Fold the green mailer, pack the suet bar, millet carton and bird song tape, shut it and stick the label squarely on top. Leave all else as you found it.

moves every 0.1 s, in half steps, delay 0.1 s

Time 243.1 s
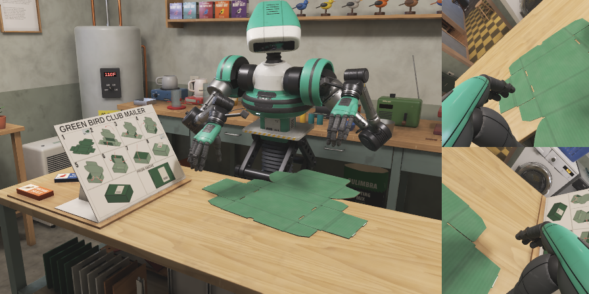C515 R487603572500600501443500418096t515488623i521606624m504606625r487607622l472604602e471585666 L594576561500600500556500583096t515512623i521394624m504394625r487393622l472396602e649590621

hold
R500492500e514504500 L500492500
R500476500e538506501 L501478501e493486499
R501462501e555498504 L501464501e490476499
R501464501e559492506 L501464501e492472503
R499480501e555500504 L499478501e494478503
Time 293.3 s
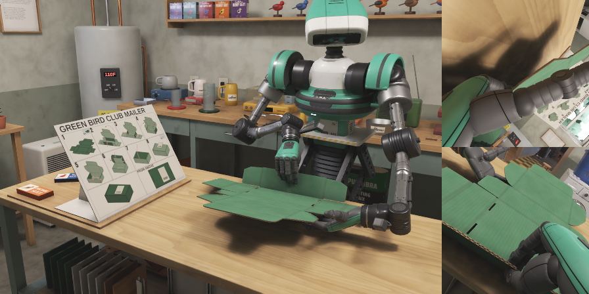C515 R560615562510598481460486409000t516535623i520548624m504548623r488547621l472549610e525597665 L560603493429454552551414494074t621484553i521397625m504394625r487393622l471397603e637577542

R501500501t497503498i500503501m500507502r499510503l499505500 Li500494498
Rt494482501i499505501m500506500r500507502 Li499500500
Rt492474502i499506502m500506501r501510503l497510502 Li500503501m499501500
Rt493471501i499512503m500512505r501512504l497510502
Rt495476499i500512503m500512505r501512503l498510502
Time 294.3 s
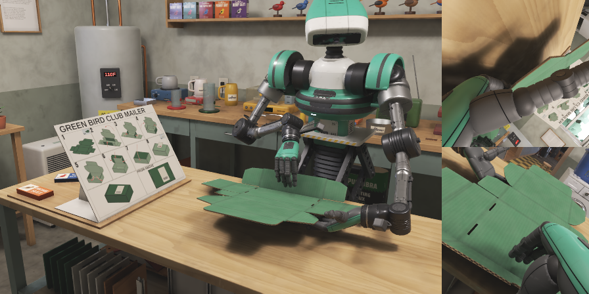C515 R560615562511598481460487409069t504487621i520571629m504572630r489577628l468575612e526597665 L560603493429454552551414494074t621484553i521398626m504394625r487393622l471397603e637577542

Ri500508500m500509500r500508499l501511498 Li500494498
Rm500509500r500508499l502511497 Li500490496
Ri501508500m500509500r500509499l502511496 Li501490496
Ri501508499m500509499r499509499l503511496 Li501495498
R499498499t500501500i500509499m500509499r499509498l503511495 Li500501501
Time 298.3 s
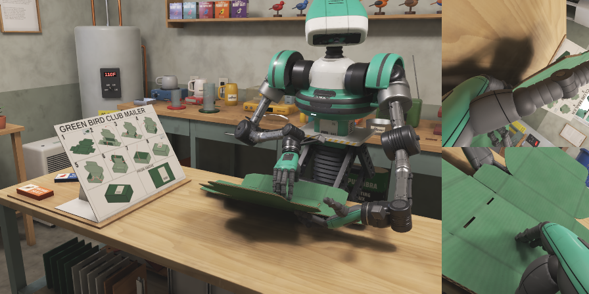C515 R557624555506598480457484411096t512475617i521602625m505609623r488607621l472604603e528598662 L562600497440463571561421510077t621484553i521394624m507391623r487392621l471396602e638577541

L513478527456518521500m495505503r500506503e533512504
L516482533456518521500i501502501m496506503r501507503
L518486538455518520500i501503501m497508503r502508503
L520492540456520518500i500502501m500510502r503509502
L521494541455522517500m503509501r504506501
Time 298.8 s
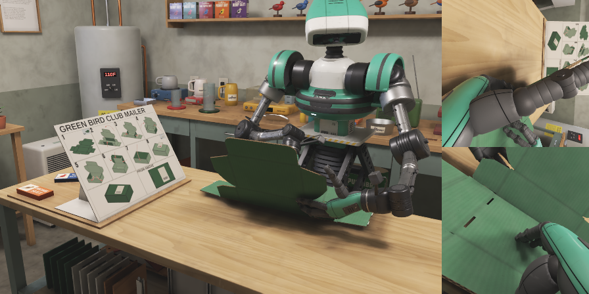C515 R557624555506598480457485411096t512475617i521602625m505610624r488607621l472604603e528598662 L566597505457488589575441529076t621484553i522395624m501393627r487393623l471396602e647581543

L520498540455522517500m506504500r503502499
L520502540455522514500m506500498r502498498
L520506540455522511500m506497497r499497497
Rm498494502 L520508540455522511500m503497497r496497498
L520512537455524511500m498498499r494499500
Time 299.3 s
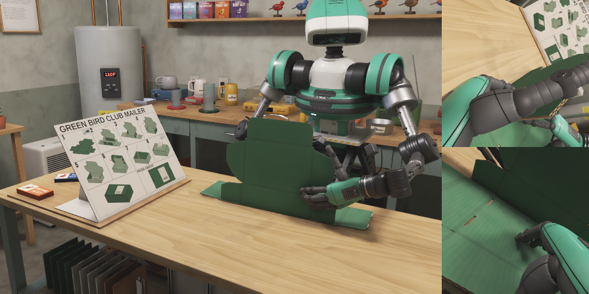C515 R557625555507598482457486411096t512475617i521602625m505610624r488607621l472604603e528598662 L572598516474523594587464534076t621484553i521394624m508392624r490391620l471396602e657584546

L518518533456524510500m493500501r493503503
Rm499494502 L518522530456524510500m494504503r495505503
Rm499495502 L518524527456526510500i499500500m494505503r498505503
L520526525458526508500m495505503r503506503
L517526523462522507500m498506503r507507503
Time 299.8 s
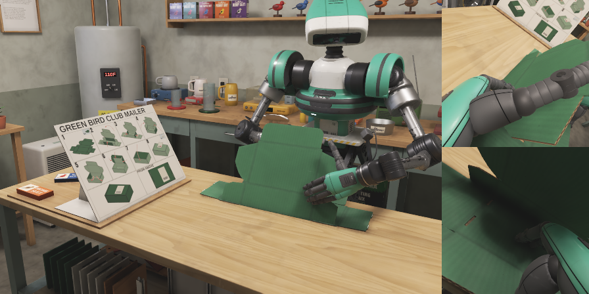C515 R557625555507598481457486411096t512475617i521602625m506611625r488607621l472604603e528598662 L577604523489559580596485524076t621484553i521394624m501392625r483392622l471396602e664585549

L510516513479512504500i501500500m501507502r507507501
L501504501500502500500i501500500m505507501r507502499
L492492489525490492500m507505500r505496497
L483482477542480489500m506503499r501495497
L479476470551474489500m504501499r496494497
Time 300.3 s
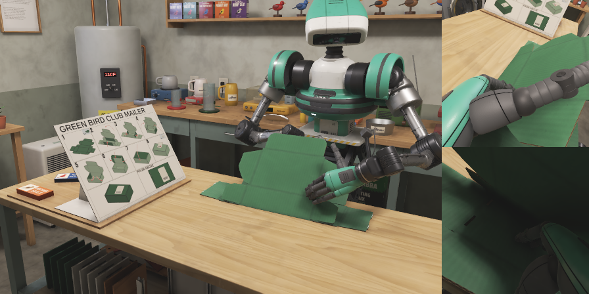C515 R557625555506598481457486411096t512475617i521602625m506611625r488607621l472604603e528598662 L578605524491562578597487522075t621484553i521395625m506395626r493395622l471396602e663585549

L479478467552474487500m501500498r495499500
L479482465551476486500m497499498
R499512499 L479486462550476487500m494499499r499502502
L479490462548476489500m494499500r499503502
L479494462550476487500m497500501r498504502
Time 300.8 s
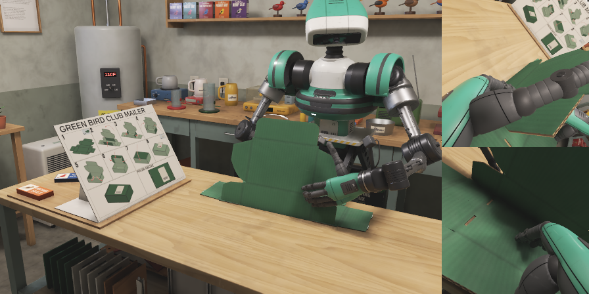C515 R557625555506598481457486411096t513475617i521602625m506611625r488607621l472604603e528598662 L572598516475523594588465532075t621484553i521396625m504394624r488392621l471396602e654584546

L477496460548478486500m501500501r498505502
L479500459547480484500
L480504460545480483500r500501500
L483508460545482483500r501499499
L492512460542484483500r502496497
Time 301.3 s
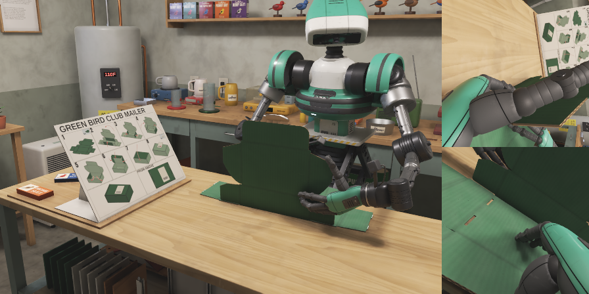C515 R557625555506598481457486411096t513475617i521602625m506611625r488607621l472604603e528598662 L567597506457487589576441528075t621484553i521396625m504393625r487396623l471396602e645580543

L504514459537486483500
L520516458533488484500r500498500
L525514463525490489500r500500501
L516508479514496494500
Rm498496502 L506504492l501500500
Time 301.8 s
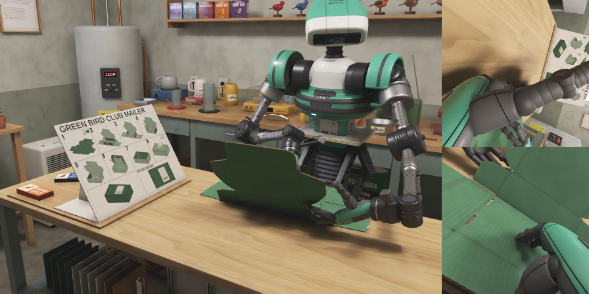C515 R557625555506598481457486411096t513475617i521602625m506611625r488607621l472604603e528598661 L569599496445468577565426515075t621484553i521396625m504393625r488392621l471396602e639574539

hold
Rt502501501 Lr499501500
Rt504501501 Lr499502500
Rt506500501m499495502 Lr498502501
L499502499r498503501
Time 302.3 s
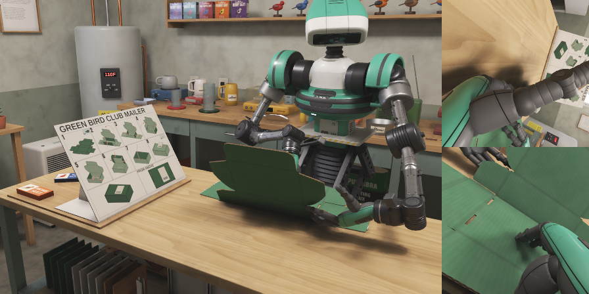C515 R557625555506598481457486411096t514476618i521602625m506612625r488607621l472604603e528598662 L570599495446467577565426515075t621484553i521396625m504393625r488393621l471396602e639573539

hold
L499502499501500499500r500502501
Lr501501501
Lr502500500
Rt499509504i500501500m498493500r500498500l500499501 L500502497500500500500r502498500
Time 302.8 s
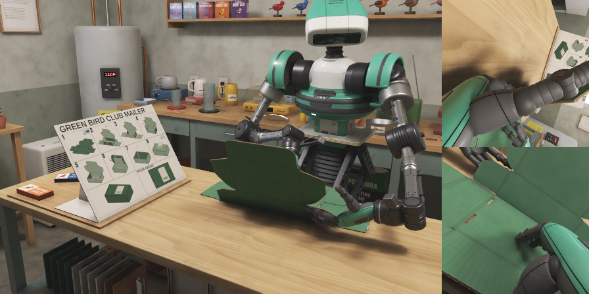C515 R557625555506598481457486411096t517475618i521603625m506612625r488607621l472604603e528598662 L570600495445468577565425515075t621484553i521396625m504393625r488394622l471396602e639573539

R500504500t498512505i500495500m498488500r500493500l500495503 L508500492490500501500r502498499
R500494500i500490500m498482500r500488500l501491504 L523500483476498501500r500499499
R499486499i500489500r500487500l501492504 L535498476467498501500
R499480499i500489500m499486501r500487500l500493503 L537498475466498500500r498500500
R492474503500498497500i500489500m500488501r500487500l500492503 L535498476466498500500
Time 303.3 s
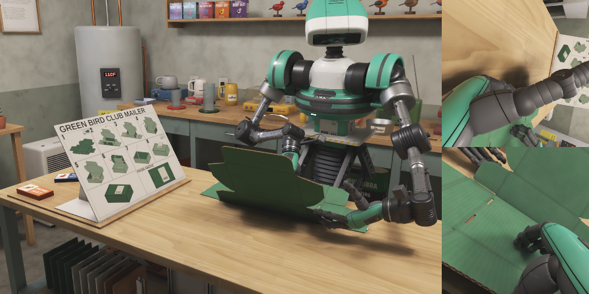C515 R557623555507598483456488411094t515483621i521590626m504594625r488591621l472594607e528598660 L576600491444483581565430530075t621484553i521396625m504393625r488393621l471396602e645573538

R483474511497496494500i500489500m500488501r500487500l500490502 L534500477467500501500
R469474523496492490500i500489500m500488500r500489500l500488501 L535498476466500503500
R456474532494488486500i500495500m500489500r500495500l500490500 L535496479466498503500
R463480528496490487500i500496499m500494499r500497500l500497499 L525498486476498501500
R483490514t500504501m500500499l500498500 L511498494
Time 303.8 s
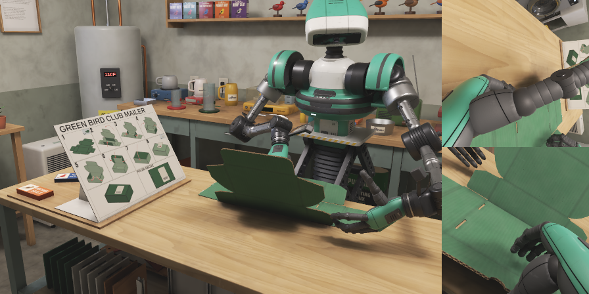C515 R550616561517597480461488409074t515487623i521576625m504576625r488577621l472578609e521594670 L584600486444506582565442549075t621484553i521396625m504393625r487393621l471396602e652574538

R497498503t500516504i500492499m500499499 L501500499499500499500
Rt500507501i500500501m500498500l500499500
Rt500508500
Rt500501500i500501500m500499500
Rt500514501i500493498m500496499
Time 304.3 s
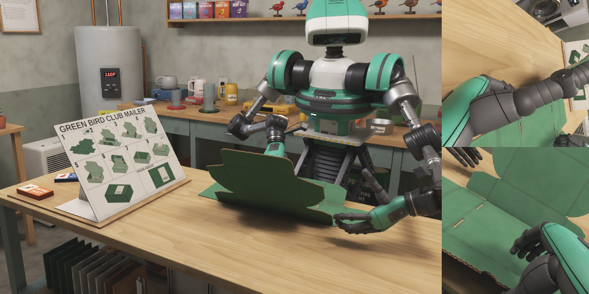C515 R549616561517597481462488408060t515499625i521574626m504575625r488576621l472578609e520593670 L584600486444507582565442550075t621484553i521396625m504393625r487393621l471396602e653574538

Rt500499500i500501500m500500501
Rt500496499i500501501m500499501r500497500l500498500 L500500500497500500500t495506512i500502501m500504501r500503500l501501501
Rt500491499i500498501m500496501r500495500l500495500 L504504501477502497500t476517539i500508500m500509500r500508500l501505503e530504504
Rl500495500 L510508504455504491500t450521556i500511500m500512500r500512500l501508505
Ri500494500m500494500r500495500l500495500 L514510509443506489500t423513554i500504500m500505500r500505500l501507504
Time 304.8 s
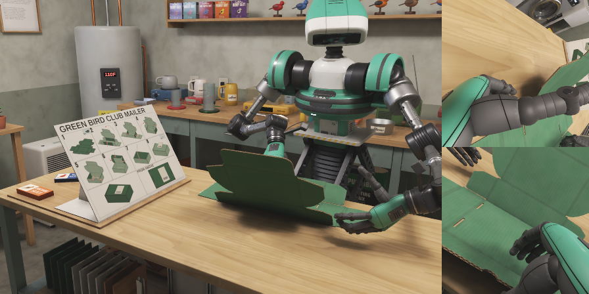C515 R549616561518597481462489408058t515497625i521569626m504570626r488572621l472573609e520594670 L585602486445522581564449557083t597501592i521404625m504402625r487401622l471401605e658574539

Rt500498500i500494500m500494500r500495500l500495500 L514510511441506489500t418499532i500502500m500505500r500505500l501500500
Ri500494500m500494500r500495500l500495500 L511510511442506487500l501499500
Ri500494500m500494500r500495500l500495500 L510512513445504484500t474497502l501501501
Rt500499500i500494500m500494500r500496500l500495500 L507512516451504479500
Ri500494500m500494500r500495500l500495500 L504514518459504473500t499496500i500503500m500501500
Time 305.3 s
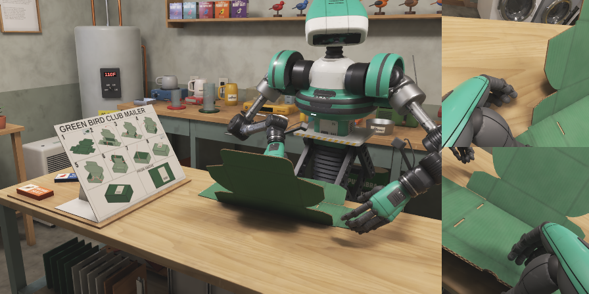C515 R549616561517597481462489408051t515494625i521560626m504561626r488564621l472566609e520594670 L588607488456567560561473574081t515502625i521406625m504407625r487406622l472405607e675575545

Rt500499500i500494500m500494500r500495500l500495500 L499514521469504463500t500500499i500501500m500500501
R500500500t500498500i500494500m500494500r500495500l500495500 L493518524480502455500t500499500i500501500
Ri500494499m500494499r500495500l500495500 L489518525490498448500i500499500
Rt500503501i500496499m500498499r500493500l501493500 L487518524496496445500t500499500i500499500m500500499
Rt500514502i500494497m500498498r500493500l501494500 L491510517497496460500
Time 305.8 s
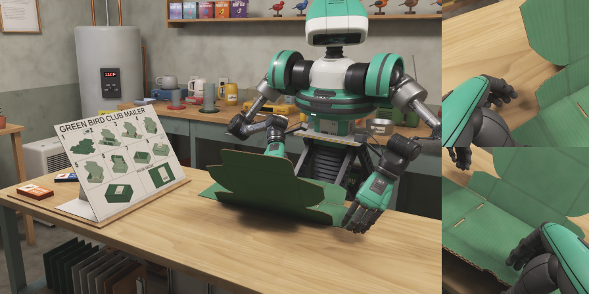C515 R549616561517597481461488408044t515493625i521551625m504552625r488556622l472557609e520594670 L588612493489587548549462579078t515500625i521407625m504407626r487406622l473405607e672571541

Rt500503500i500499500m500498500r500497500l500497500 L496502507
Rt500499499r500497500l500498500
Rt500497498
Rt500501499
Rt500503500
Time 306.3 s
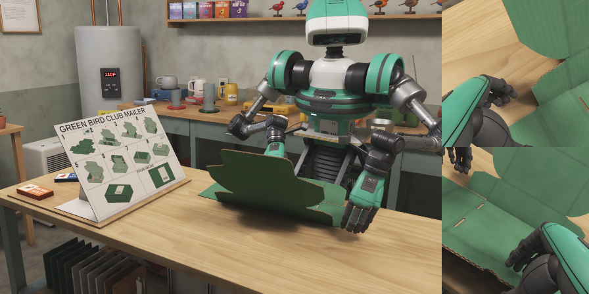C515 R550616561517597481462488408037t515498624i521550625m504550625r488551622l472553609e520594670 L588613494495588548545459579078t515499624i521407625m504407625r487406622l473405607e670571540

Rt500505500
Rt500506500 L501498501
hold
Rt500508500
Rt500512500
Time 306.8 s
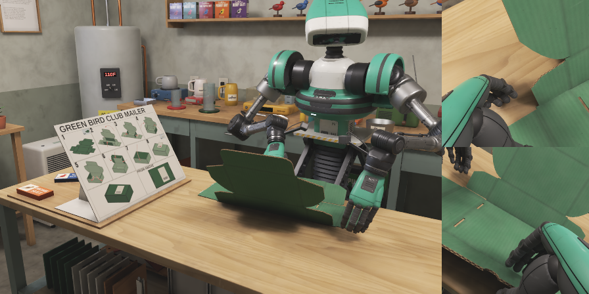C515 R549616561517597481462488408029t515506624i521550625m504550625r488551622l472553609e520594670 L588612494495588548545459579078t515499624i521407625m504407625r487406622l473405607e670571540

Rt500516500
Rt500515500
Rt500516498i500496498m500498499r500496500l500496500
Rt501521495i499490496m500495498
Rt502526491i499487494m500493496
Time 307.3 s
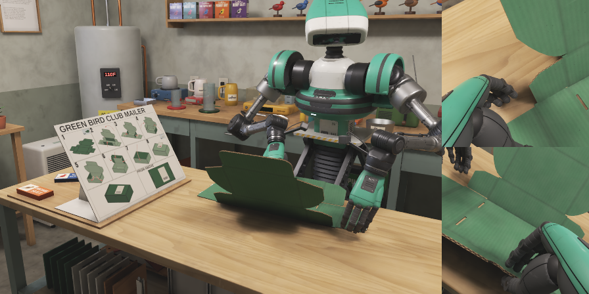C515 R549616561517597480462488408005t515529623i520548624m504550625r488549622l472550609e520594670 L588612494495588548545459579078t515499624i521407625m504407625r487406622l473405607e670571540

Rt502520493i499488494m501492495r501495497
Rt502519494i498484493m501488495r501494497
hold
Rm500490496r501497498
Rt501521493i497486493
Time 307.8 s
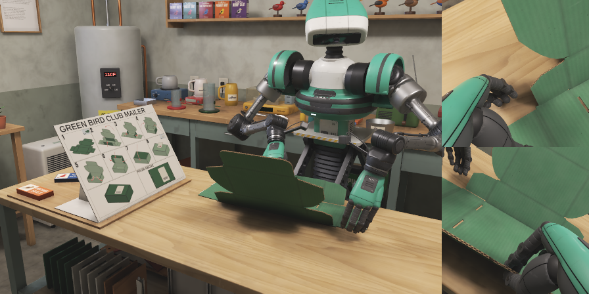C515 R549615561517596480462487409000t516531623i522545624m505546625r488545621l472549609e520594670 L588612494495588548545459579078t515499624i521407625m504407625r487406622l473405607e670571540

R501506501501500499500
Rr499500500
hold
R508506511503502500500 L503498506500502500500
R520506523503506500500 L508498514500506500500
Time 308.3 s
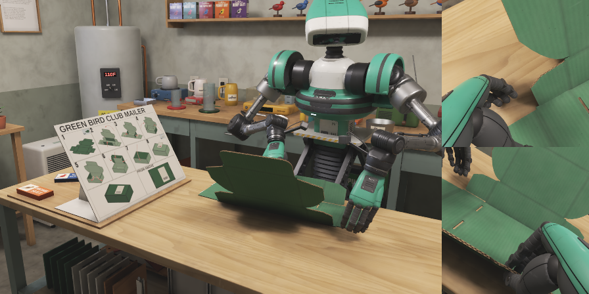C515 R550615561517596479461487409000t516531623i521545624m503546625r488545620l472549609e520594671 L588612495495588548546459579078t515499624i521407625m504407625r487406622l473405607e670571540

R528506531501508499500e510506516 L511500520500508500500
R534506534501508499500 L511500523500508500500
R525506525t501521493m503490494r501499500 L508498517
hold
hold
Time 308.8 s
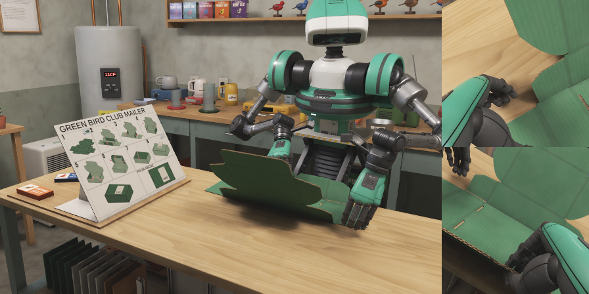C515 R555615567516596478457486411000t516531623i521545624m503546625r488545620l472549609e523595674 L590612499498588548549459577078t515499624i521407625m504407625r487406622l473405607e674570541

hold
R503508503
L500502500
Re504488504 Le500490503
R503510500e507478507 Le497482506
Re510470510 Le497476508
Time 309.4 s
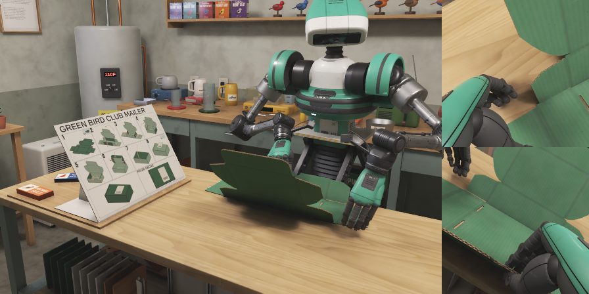C515 R555615567516596478457487411000t516531623i521545624m503546625r488545620l472549609e523593675 L590613499498588548549459577078t515499624i521407625m504407625r487406622l473405607e674568542

Re510468513 Le496478510
Rt500521492m502490493e510464513 Le494474511
Re513462513 Le494472511
Re514460511 Le493470513
Rt500521493m501491495e513460510 Le492468511
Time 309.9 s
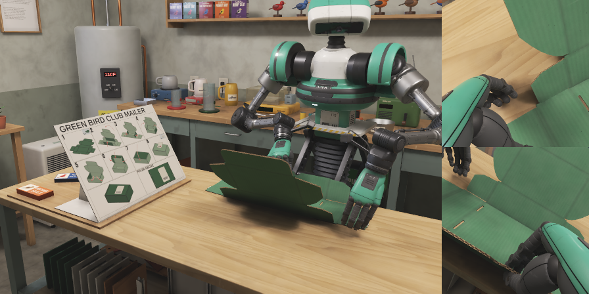C515 R555615567516596478457487411000t516531623i521545624m505545624r488545620l472549609e525583678 L590612499498588548549459577078t515499624i521407625m504407625r487406622l473405607e672562544

R504508501e513460507 L499502501e492468511
Re513464507 Le493472510
Re511468506 L500500500e493474510
R503508503m502490493r499501500e510472504 L500498500e493478507
Re508478503 Le494482506
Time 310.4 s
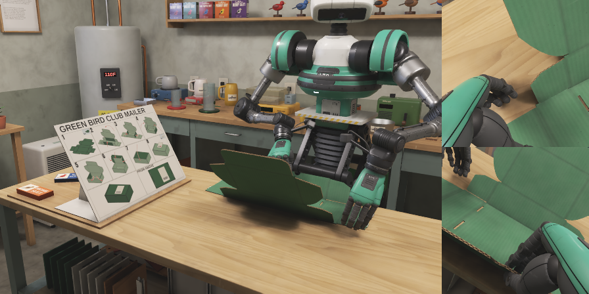C515 R555615567516596478457487411000t515531623i521544624m503545624r488545620l472549609e528574679 L590613499498588548549459577078t515499624i521407625m504407625r487406622l473405607e670554547

R503506503m502490494r500499500
Rm501491495e504494499 Le499494501
hold
hold
Rm502490493r500499499
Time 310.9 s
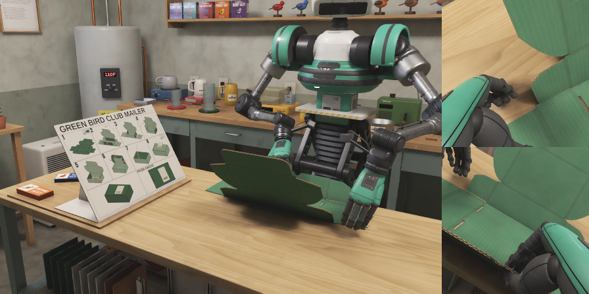C515 R555615567516596478457487411000t515531623i521544624m503545624r488545621l472549609e529572680 L590613499498588548549459577078t515499624i521407625m504407625r487406622l473405607e670552547

hold
hold
R500506500501502499500m501491494 L496498499 B499500501
R494506500 L487498496500502500500 B498500504
R487506501501504499500 L477498494500504500500 B496499508
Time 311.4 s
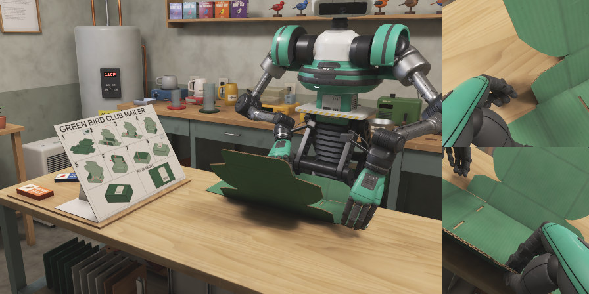C515 R555615567516596478456487411000t515531623i521544623m505544623r488544620l472549609e529572680 L590613499498588548549459577078t515499624i521407625m504407625r487406622l473405607e669553547

R482506501503506500500m501492496 L466498491499506501500 B493498513
R475506500503506500500 L456498490499508501500 B491498517
R472506500501508499500 L449496489500508500500 B489498519
R469508500501508499500m503490493 L446496489500508500500 B489497520
R469508500501508499500 L445498487499508499500 B488497521
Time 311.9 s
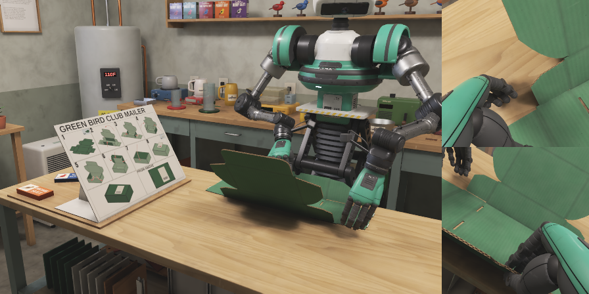C515 R555615567516596478456487411000t515531623i521544623m503545624r488544620l472549609e528571679 L590612499498587548550459576078t515499624i521407625m504407625r487406622l473405607e664553552

R469506500503508500500 L446498489497508500500 B489497521
R472506500503508500500 L451498490499508501500 B490498519
R475506500501508499500 L459500490500506500500 B491498516
R480506500501506499500 L467500490500504500500 B493498513
R487506501 L479498493 B495499509
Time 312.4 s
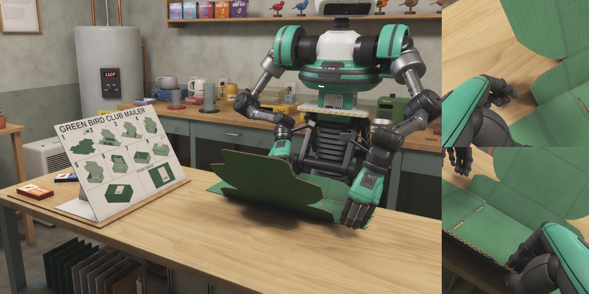C515 R555615567516596478456487411000t515531623i521544623m503545624r488544620l472549609e527571679 L590612499498587548550459576078t515499624i521407625m504407625r487406622l473405607e657550558

R494506503503502500500 L489498497499502499500
hold
hold
R500506500
hold
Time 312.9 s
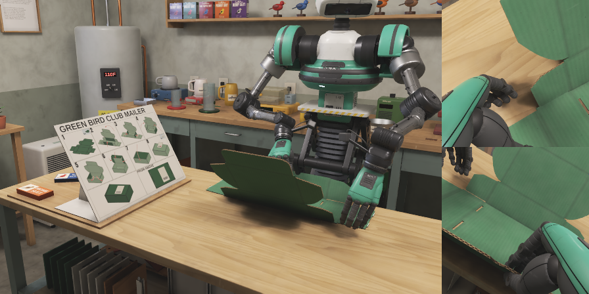C515 R555615567516596479456487411000t515531623i521544623m504545623r488544620l472549609e527571679 L590612499498588548550459577078t515499624i521407625m504407625r487406622l473405607e657550559

hold
Rm502491495r501498499
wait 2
R500506500500500500500
R500510500
hold
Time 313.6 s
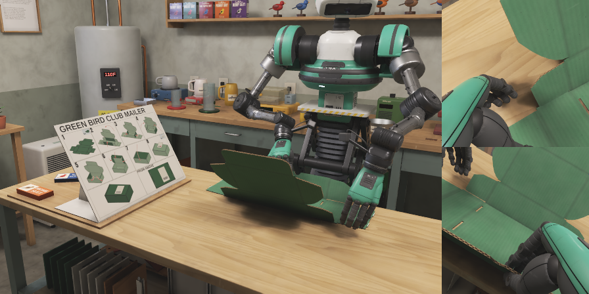C515 R555615567516596478456487411000t515531623i521544623m504544624r489544620l472549609e527571679 L590612499498588548550459577078t515499624i521407625m504407625r487406622l473405607e657550559

hold
Rt501522492r499500500 L482506516
R500512500 L463512534500498500500
L459512544
L467506541500496500500
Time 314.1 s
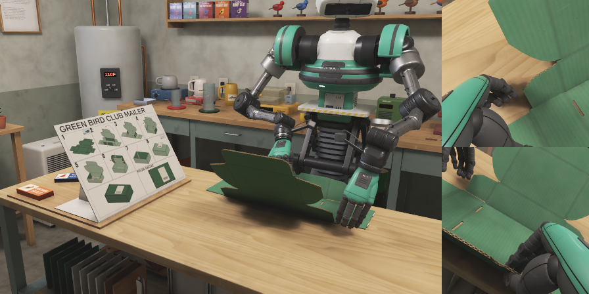C515 R555615567516596478456487411000t515530623i521543623m504544623r488544620l472549609e527571679 L585614504498588548549459577078t515499624i521407625m504407625r487406622l473405607e656552560

L487496541
L504484544501500501500
L510474547
Ri498489495m501493496 L503470548
L490472547
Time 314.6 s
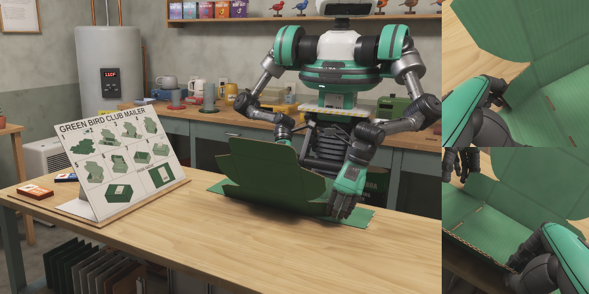C515 R555615567516596478456487411000t515530623i521543623m504544623r488544620l472549609e527571679 L584610515497588547548460578079t515499624i521406625m504407625r487406622l473405607e665556563

L477476545
Rm500496498r501500500 L467484544
L460490537i500502500
L453498530
L448504521
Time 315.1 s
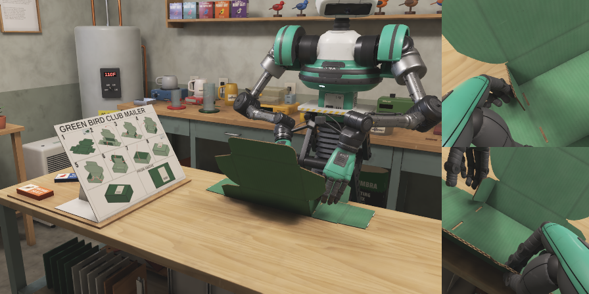C515 R555615567516596478456487411000t515530623i521543623m506544624r489544620l472549609e527571679 L577606526497588548548459578078t515499624i520406625m504407625r487406622l473405607e663557564

L449512511i501501501
L456516504
L475512500
L494504497i501500500
L521494496
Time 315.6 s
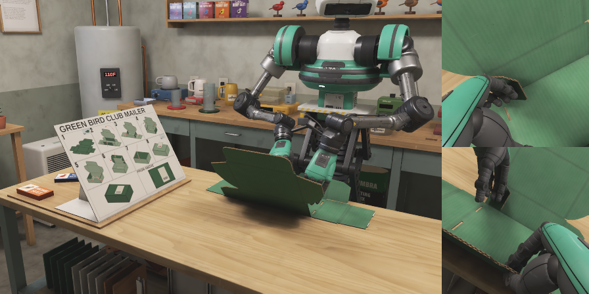C515 R555615567516596478456487411000t515530623i521543623m506544624r489544620l472549609e527571679 L567609529498588548548459577077t515499624i521408626m504407625r487406622l473405607e655558565

L541486493i501499499
L551488489i500498499e550494493
L551492480
L547498470
L544504465
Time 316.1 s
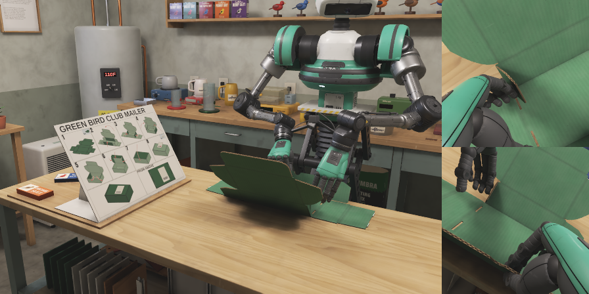C515 R555615567516596478456487411000t515530623i521543623m506544624r489544620l472549609e527571679 L577606526497588548548459578078t515499624i521407625m504407625r487406622l473405607e665557563

Rt502522492i498490495m499496498r500499499 L550502465
L557496469
L562492469
Rm500495497 L559492472
L538494482
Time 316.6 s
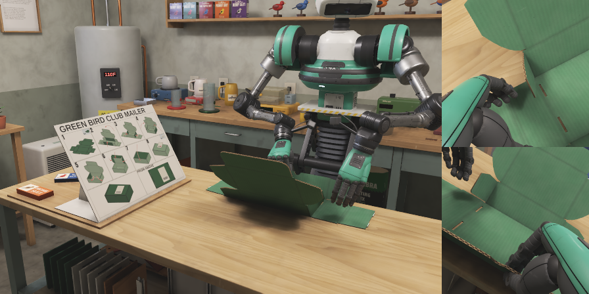C515 R555615567516596478456487411000t515531623i520544623m504544624r488544619l472549609e527571679 L592605517497588548549459577078t515499624i521407625m504407625r487406622l473405607e675554563

hold
Rm501493496 L500500497
hold
Rm500494497 L503502500497500503500
Rm498497499 L516506510477510514500
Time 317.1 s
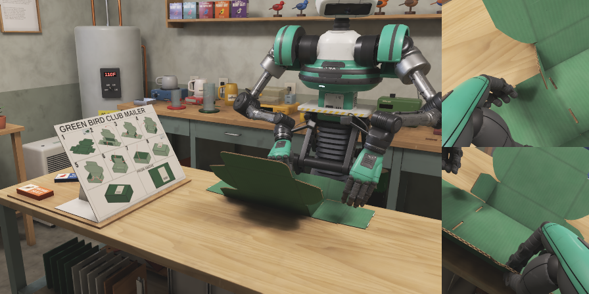C515 R555615567516596478456487411000t516531623i520543623m507544624r488544619l472549609e527571679 L595604516497588548549460577078t515499624i521407625m504407625r487406622l473405607e676554563

L530512521458520528500
Rm499496498r500499499 L535514530446526534500
Rm501494496 L535514530445526535500
L532514533445524535500
L530516535446520537500
